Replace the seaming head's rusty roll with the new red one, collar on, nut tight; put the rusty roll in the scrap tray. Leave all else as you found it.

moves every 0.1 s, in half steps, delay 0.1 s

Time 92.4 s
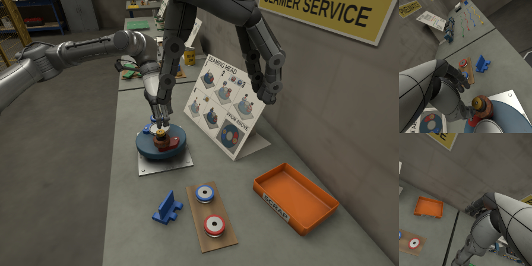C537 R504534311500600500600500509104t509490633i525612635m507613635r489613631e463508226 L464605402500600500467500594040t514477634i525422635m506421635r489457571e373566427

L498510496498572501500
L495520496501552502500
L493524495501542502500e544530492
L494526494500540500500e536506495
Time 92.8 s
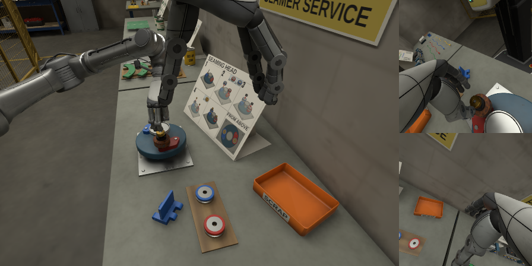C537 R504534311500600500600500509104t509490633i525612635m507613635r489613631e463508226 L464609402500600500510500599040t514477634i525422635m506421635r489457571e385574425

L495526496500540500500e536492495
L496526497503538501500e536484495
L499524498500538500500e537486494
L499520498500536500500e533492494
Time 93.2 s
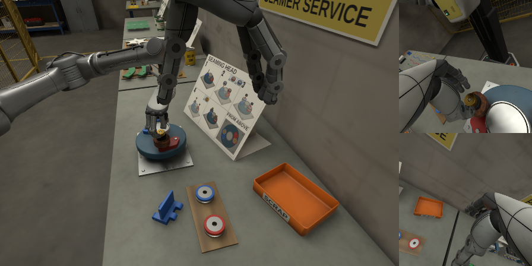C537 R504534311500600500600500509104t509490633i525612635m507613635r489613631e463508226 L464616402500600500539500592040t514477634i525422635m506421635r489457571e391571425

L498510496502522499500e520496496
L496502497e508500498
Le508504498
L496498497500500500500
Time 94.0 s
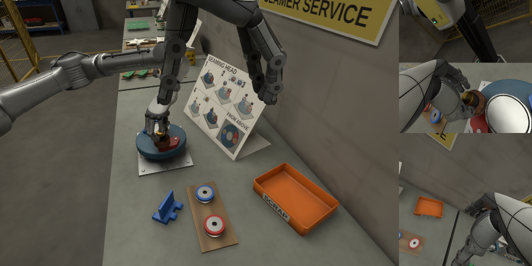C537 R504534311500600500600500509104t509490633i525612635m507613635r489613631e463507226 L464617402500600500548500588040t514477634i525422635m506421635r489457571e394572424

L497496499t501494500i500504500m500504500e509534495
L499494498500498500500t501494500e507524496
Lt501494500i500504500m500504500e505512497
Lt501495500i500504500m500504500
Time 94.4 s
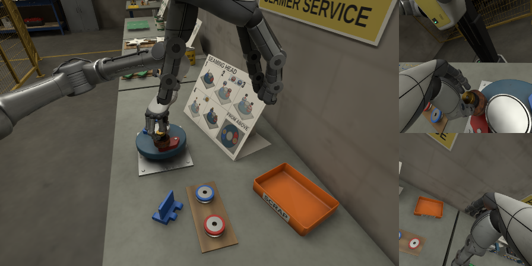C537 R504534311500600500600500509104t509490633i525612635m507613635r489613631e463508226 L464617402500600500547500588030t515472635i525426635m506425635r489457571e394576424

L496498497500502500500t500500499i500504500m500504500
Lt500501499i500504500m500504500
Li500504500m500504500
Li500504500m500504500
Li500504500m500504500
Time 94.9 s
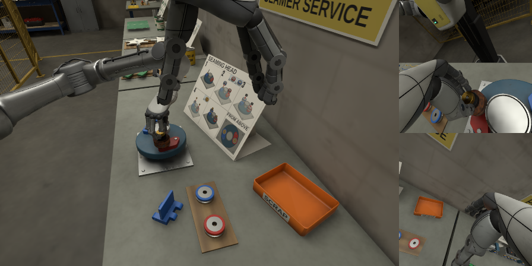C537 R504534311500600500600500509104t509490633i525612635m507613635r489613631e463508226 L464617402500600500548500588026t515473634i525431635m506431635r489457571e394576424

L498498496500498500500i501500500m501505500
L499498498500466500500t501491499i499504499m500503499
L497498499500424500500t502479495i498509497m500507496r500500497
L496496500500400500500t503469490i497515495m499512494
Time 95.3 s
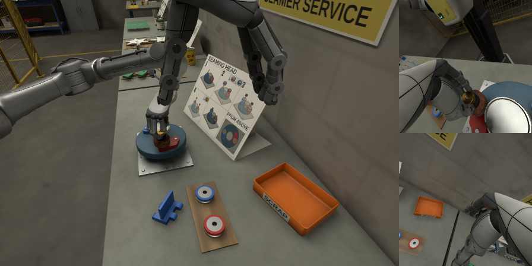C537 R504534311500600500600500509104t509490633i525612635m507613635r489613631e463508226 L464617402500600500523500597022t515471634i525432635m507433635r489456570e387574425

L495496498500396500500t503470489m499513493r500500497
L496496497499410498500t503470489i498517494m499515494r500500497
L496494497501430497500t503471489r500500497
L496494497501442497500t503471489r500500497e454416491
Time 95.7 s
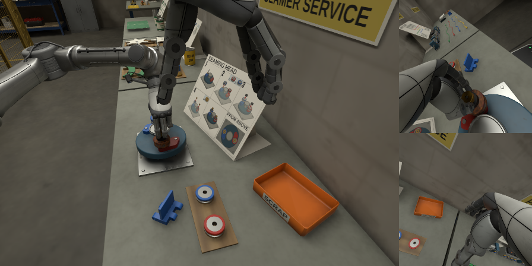C537 R504534311500600500600500509104t509490633i525612635m507613635r489613631e463508226 L464617402499600500459499591020t515469634i526433635m506433635r489456566e370559426

L496496497499446498500t503471489m500515493r500499497
L495496496499452498500t503471489r500499497e478428485
L495496496500460500500t503471489r500499497
L495496496500464500500t503470489
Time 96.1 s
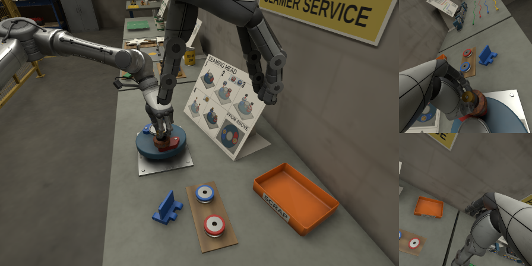C537 R504534311500600500600500509104t509490633i525612635m507613635r489613631e463508226 L464617402499600500430499572020t515470634i526433635m506433635r489455562e364545424

L495496496499464498500t503470489r500499498
L495496496501464497500t503470489
L495496496502462499500t503470489r500498499
L495498496501444502500t503470489
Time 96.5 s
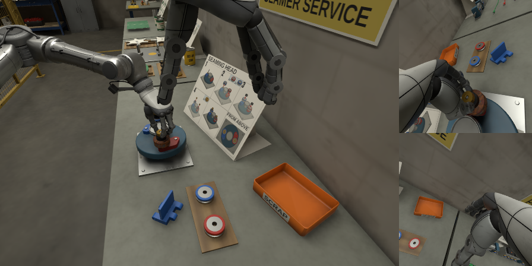C537 R504534311500600500600500509104t509490633i525612635m507613635r489613631e463508226 L464617402499600500414500550020t515470634i526433635m506433635r489454560e358550424

L495498496500422500500t503471489
L495496496501412497500t502471489e483500498
L494496494501410497500t502471489
L494498494502406499500t502471489
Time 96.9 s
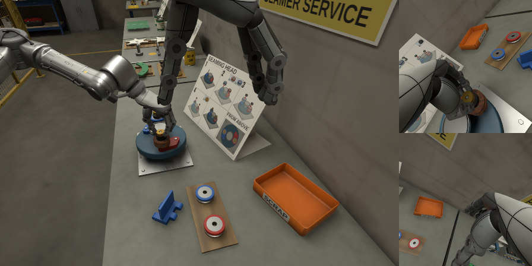C537 R504534311500600500600500509104t509490633i525612635m507613635r489613631e463508226 L464617402499600500400499492020t515469634i527433635m506433635r489453560e354551424

L496496493502400499500t502471489
L496496493502396499500t502472490
L496496493500394500500t502472490
L497496495500394500500t502472490e633374443
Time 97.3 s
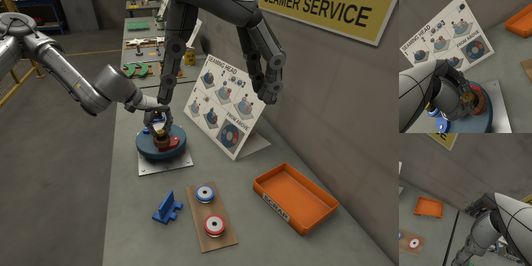C537 R504534311500600500600500509104t509490633i525612635m507613635r489613631e463508226 L464617402500600499426500433020t515469634i527433635m506433635r489453560e364542423

L497496495503394501500t502472490
L497496495502394504500t502471489e634414424
L497496495501394502500t502471490
L496496493501412502500t502471490
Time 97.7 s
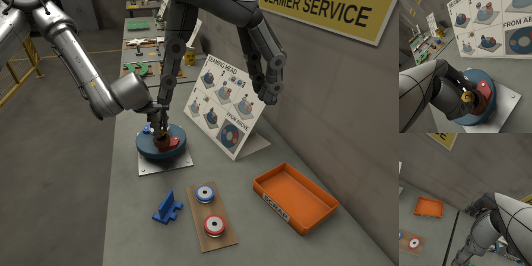C537 R504534311500600500600500509104t509490633i525612635m507613635r489613631e463508226 L464617402501600499505499400020t515469634i527433635m506433635r489453560e395517407

L496496493501450502500t502471490
Lt502472489
Lt502472489
Lt502472489
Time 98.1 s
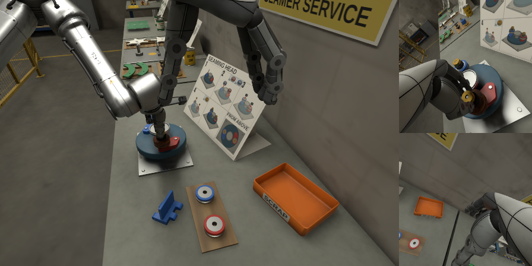C537 R504534311500600500600500509104t509490633i525612635m507613635r489613631e463508226 L464617402501600500526500404020t515469634i527433635m506433635r489453560e401514402

L498496496500500500500t502472489
Lt502472489i496518493
Lt502472489
Lt502472490
Lt501480494i497512496m500511496
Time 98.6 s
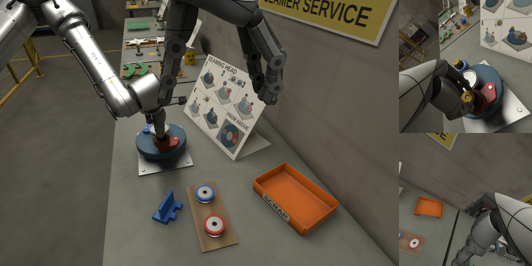C537 R504534311500600500600500509104t509490633i525612635m507613635r489613631e463508226 L464617402501600500526500404020t515469634i526433635m506433635r489453560e402514402

Lt500494499i499504499m500503499
L499496494t500500499i501500500m500499500
Lt500500499i501499500
L499496494501512502500t500501500
L498498496501552502500i499500499m500500499
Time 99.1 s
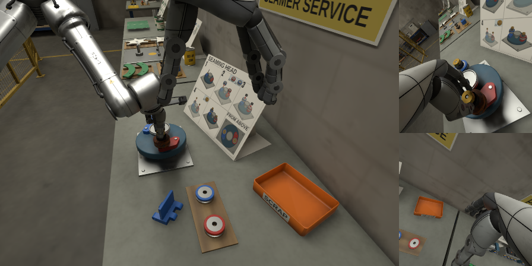C537 R504534311500600500600500509104t509490633i525612635m507613635r489613631e463508226 L464616402500600500523500403025t515471633i527430636m506430636r489453560e401514402

L499498498500590500500t499503500i499498499m500498499
L496498497499608498500t499505500i499493499m500494499r500502504
L495498498499612498500t499504500m501494500r500501505
L496498497499614498500t500501500i499497500m501496500r500501506
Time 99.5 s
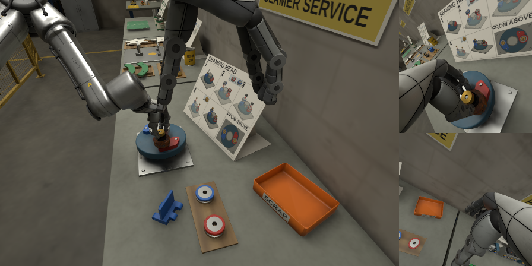C537 R504534311500600500600500509104t509490633i525612635m507613635r489613631e463508226 L464616402499600500452500412034t514475634i526424635m506425635r489455563e380526416

L498498496499614498500t500499501m500499501r500501506e366636558
L498500496499612498500i500501501r500501505
L497498499498610496500m500501500r500502504e413586515
L497496499496602497500
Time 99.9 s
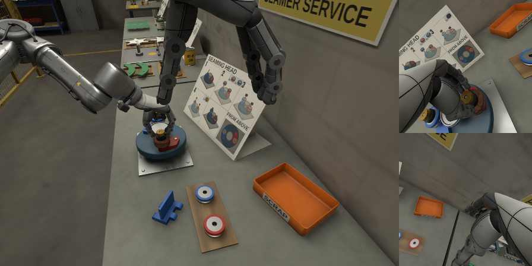C537 R504534311500600500600500509104t509490633i525612635m507613635r489613631e463508226 L464617401498600500403499476034t514474634i526424636m506424636r489456570e357550424

L496496502499594498500
L498496501499590498500
L500496500497588499500
L501494497497584499500e554466498
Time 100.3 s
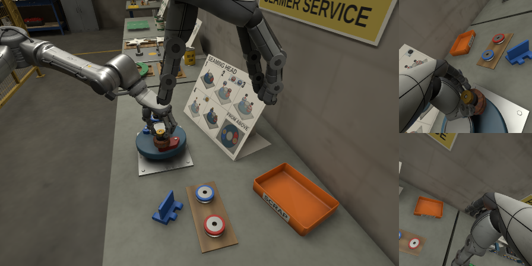C537 R504534311500600500600500509104t509490633i525612635m507613635r489613631e463508226 L463617402499600501406499535033t514474635i526424636m507424635r489457571e354550424

L500494496497576499500
L496494497498568501500e592386469
L496490500500562500500e610366450
L498488496500570500500e618402448
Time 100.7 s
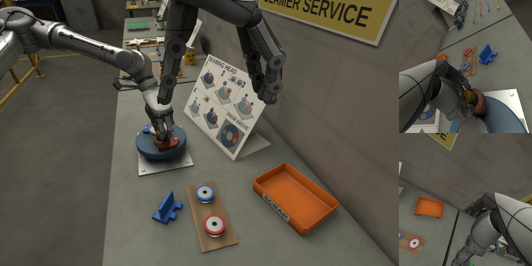C537 R504534311500600500600500509104t509490633i525612635m507613635r489613631e463508226 L464617403500600501443499582033t514474635i526424636m507424635r489457571e372531419

L498492492498588501500e627446453
L498498492496602502500e634476453
L501498493498610501500
L501498493499612503500
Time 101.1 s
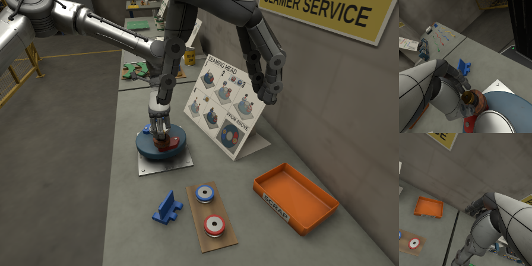C537 R504534311500600500600500509104t509490633i525612635m507613635r489613631e463508226 L464617402501600501511499599033t514474635i526424636m507424635r489457571e396524410

L499498494499612503500
L497498495501614502500e588504453
L497498495501614502500
L499496494501596502500
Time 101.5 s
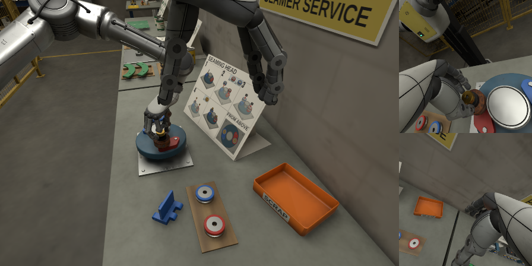C537 R504534311500600500600500509104t509490633i525612635m507613635r489613631e463508226 L464617402501600499581499559033t514474635i526424636m507424635r489457571e412524402

L500496496502552504500
L498496496503516501500
L496498497
hold
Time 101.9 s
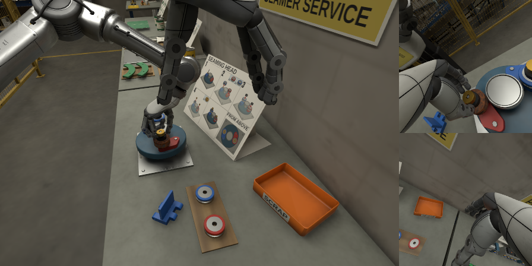C537 R504534311500600500600500509104t509490633i525612635m507613635r489613631e463508226 L464617402500600500592500538033t514474635i526424636m507424635r489457571e414524400

Lt501496500i500504500m500502500
Lt501494500i500506500m500505500
L499498498t501494500i500506500
Lt500499500i500506500m500505500
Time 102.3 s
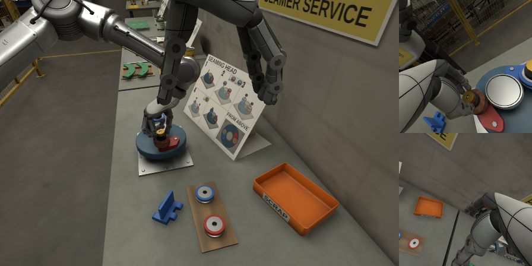C537 R504534311500600500600500509104t509490633i525612635m507613635r489613631e463508226 L464617402500600500592500539026t515470635i526429636m507428635r489457571e414524400

Li500502499m500505500
Lm500505500
Lt501495499i499504499m500501500
Lt501486497i499508499m500503498r500499498
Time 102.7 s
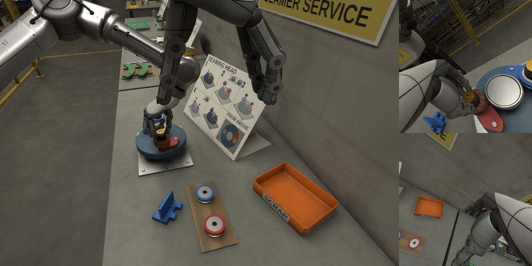C537 R504534311500600500600500509104t509490633i525612635m507613635r489613631e463508226 L464617402500600500592500539024t515471635i526430635m507431636r489457571e414524400

L499498498500482500500t502481495i498511498m500506497r500500497
L496498497500440500500t502483495r500500497
L496498497500404500500t502482495i498512497m499507497r500500497e476504519
L496498500500390500500t502480494i498512496m499507497r500500497
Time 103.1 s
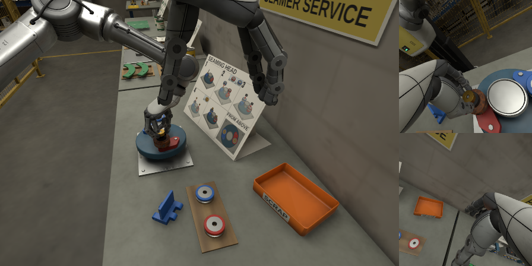C537 R504534311500600500600500509104t509490633i525612635m507613635r489613631e463508226 L464617402500600500578500563022t515469634i526431636m507432635r489457568e413525401

L496496500500388500500t502477493i498513496m500508497r500500497
L495496498499386498500t502476492r500499497
L495496498499386498500t502476492m500507497r500499497e405498539
L493496499499390498500t502476492r500499497
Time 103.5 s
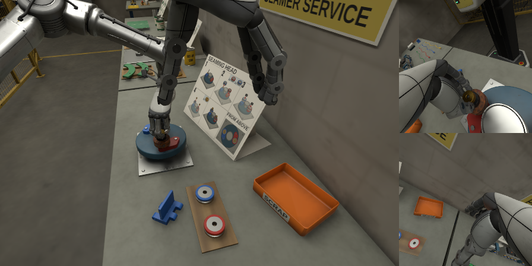C537 R504534311500600500600500509104t509490633i525612635m507613635r489613631e463507226 L464617402500600501506499600021t515469634i527431636m507433634r489456564e399524409

L493496499499396498500t502477493i497513496r500499497e378532547
L490498498499408498500t502477493m500508497
L493500495499422498500t502478493i497515495r500499499e381608553
L495500491499426498500t501479493r500499499e401616540
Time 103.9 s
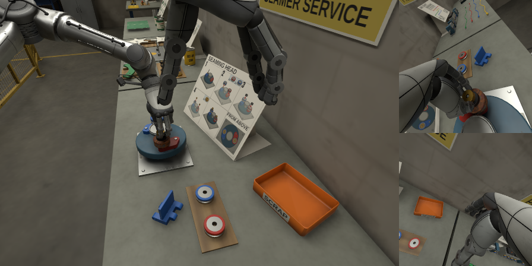C537 R504534311500600500600500509104t509490633i525612635m507613635r489613631e463507226 L464617403499600501439499579021t516468634i526430636m507432635r489455561e374530419

L494498494501420497500t501479493
L494498494501416497500t502478493
L495498491501414497500t501478493
L495498491501412497500t501478493
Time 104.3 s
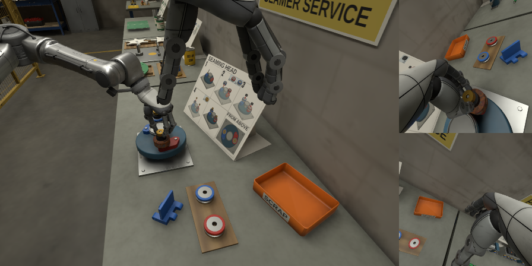C537 R504534311500600500600500509104t509490633i525612635m507613635r489613631e463508226 L464617403499600500403499523021t515468634i526431636m507432635r489454560e354550424

L497498490501408497500t501478493
L498498492499400498500t501478493
L498498492500392500500t501478493
L500498491502388499500t501478493
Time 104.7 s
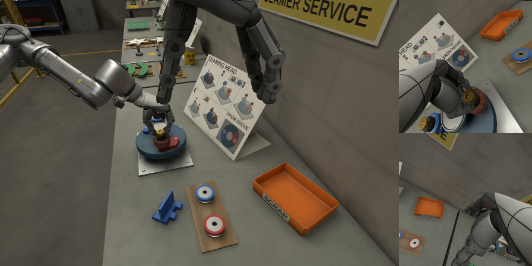C537 R504534312500600500600500509104t509490633i525612635m507613635r489613631e463508226 L464617403499600499408499461021t515468634i526431636m507432635r489454560e356549424

L500496491502388499500t501478493
L501496493503388501500t501478493
L502498495503388501500t501478493e649388418
L502496495503388501500t501478493
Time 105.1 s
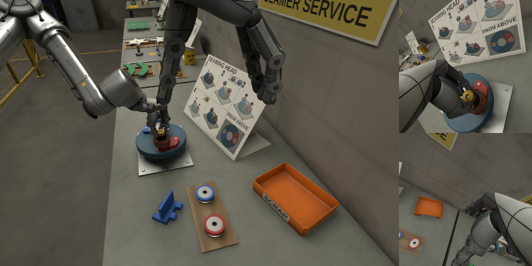C537 R504534311500600500600500509104t509490633i525612635m507613635r489613631e463508226 L463616402501600499476499403021t515469634i526431636m507433635r489454560e387521412

L502496495501394502500t501477493
L502498495501432502500t501477493
Lt501477493
Lt501478493
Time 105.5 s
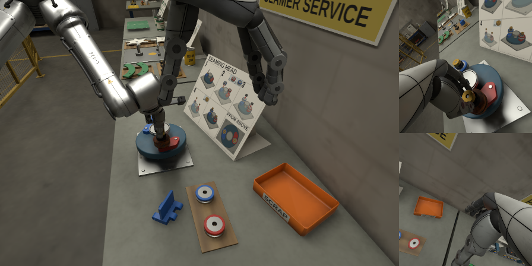C537 R504534311500600500600500509104t509490633i525612635m507613635r489613631e463508226 L463616402500600500526500403021t515468634i526431636m507432635r489454560e401514402

Lt501478493
L499498498500500500500t501478493
Lt501478493
Lt501478493
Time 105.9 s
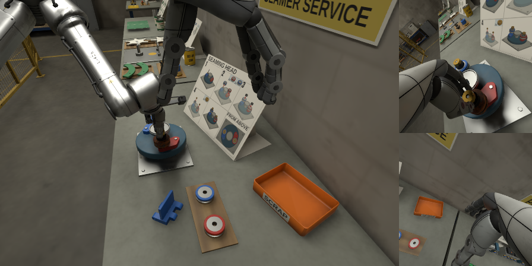C537 R504534311500600500600500509104t509490633i525612635m507613635r489613631e463508226 L463616402500600500526500404021t515469634i526431636m507433635r489454560e402514401

Lt501478493
Lt500481494i498512496m500506497
L501498497t500492498i499505499m500503499
L503498496t500501500i500499500m500499500
hold
L501498497500504500500i500499500m500499500
L501498497500538500500t500501500i500499500
L499496498500582500500t500502500i500498500m500498500
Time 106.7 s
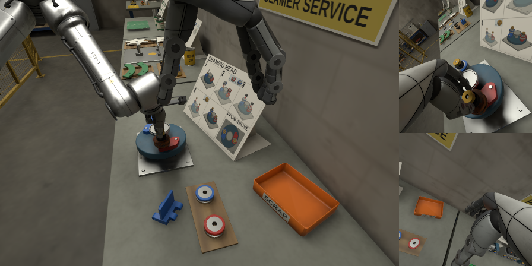C537 R504534311500600500600500509104t509490633i525612635m507613635r489613631e463507226 L464616402500600500525500403025t515471635i527429636m507430635r489454560e402514401

L496496497500606500500t499505500i500494500m500495500r500501502
L495498498499612498500i499495500m500494500r500501506
L496498497499612498500t500502500r500501507
L495500496498612496500i499500499m500499500r500501506
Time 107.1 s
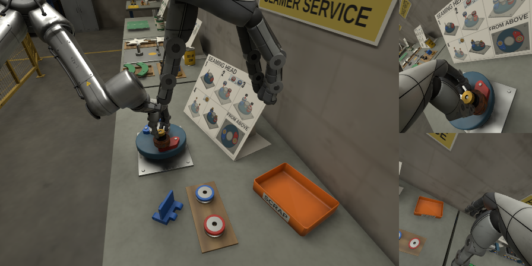C537 R503534311500600500600500509104t509490633i525612635m507613635r489613631e463507226 L464616402498600500449499414035t514475635i526424636m507424635r489455564e375530418

L498500496498614496500r500501505e374638545
L497500499499612498500r500501504
L497496499501606497500e441544504
L499496498498596496500
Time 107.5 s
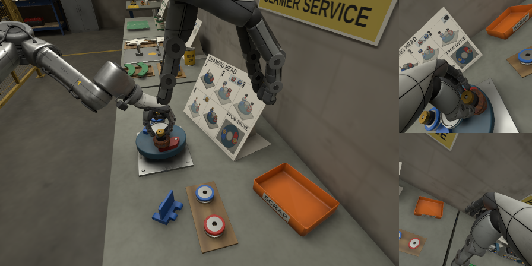C537 R504534311500600500600500508104t509490633i525612635m507613635r489613631e463508226 L464617402498600500404498471034t514475635i525424635m507424635r489456570e357549424

L498496501499590498500
L498494501497586499500
L499494498497584499500e547456495
L500496496497582499500
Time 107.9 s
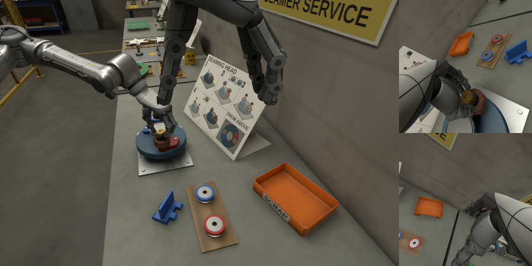C537 R504534311500600500600500509104t509490633i525612635m507613635r489613631e463508226 L463617403499600501410499545034t514475635i525424635m507424635r489456571e358547424

L498496496498582501500
L498490496500582500500e621382455
L498488496500590500500e634404446
L500494491498604501500
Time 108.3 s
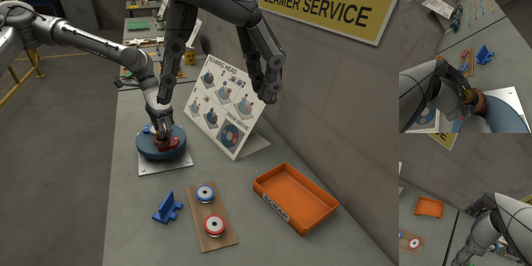C537 R504534311500600500600500509104t509490633i525612635m507613635r489613631e463508226 L463617403500600502452499588034t514475635i525424635m507424635r489456571e379527417

L502496490496612502500
L501498493497612504500
L499498494499612503500
L497498495501614502500e598500450
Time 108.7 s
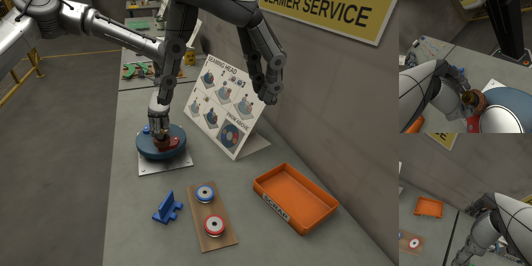C537 R504534311500600500600500509104t509490633i525612635m507613635r489613631e463508226 L464616403501600500531499595034t514475635i525424635m507424635r489456571e403525408

L496498493501614502500
L498496492502610504500e565496456
L497496495502576504500e542496468
L498496496
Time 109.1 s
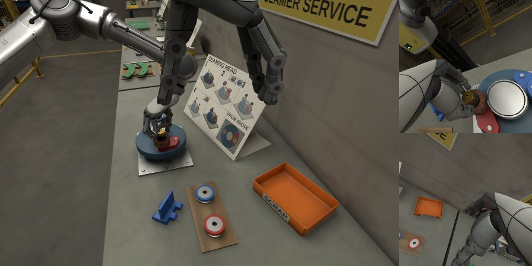C537 R504534311500600500600500509104t509490633i525612635m507613635r489613631e463507226 L464616402501600500586499551034t514475635i525424635m507424635r489456571e413524401

L497498499501506502500
L497498499
L498498496t500498500m500501500
Lt501494500i500504500m500504500
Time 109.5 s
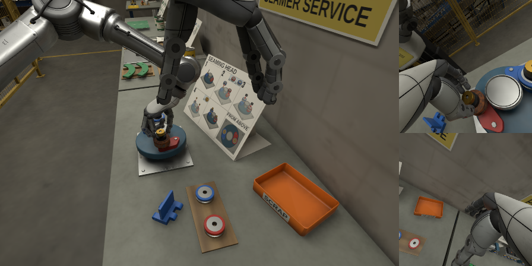C537 R504534311500600500600500509104t509490633i525612635m507613635r489613631e463507226 L464616402500600500592500539034t514475635i525424635m507424635r489456571e415524400

Lt501494500m500505500
Lt501494500i500504500m500505500
Lt500500499i500504500m500505500
Li500504500m500505500
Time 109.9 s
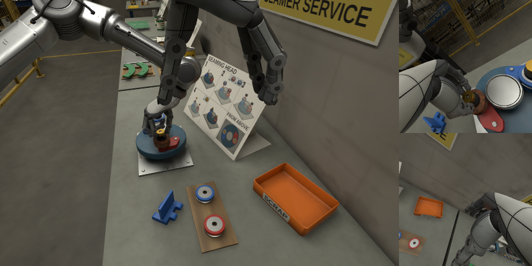C537 R504534311500600500600500509104t509490633i525612635m507613635r489613631e463507226 L464616402500600500592500539025t515471635i525428635m507430635r489456571e415524400

L496498497i500502500m501500500
Lt501490498m500502499
L499498498499496498500t502481496i499504498m500505497r500500497
L497498499500462500500t503475493i499509497m499509496
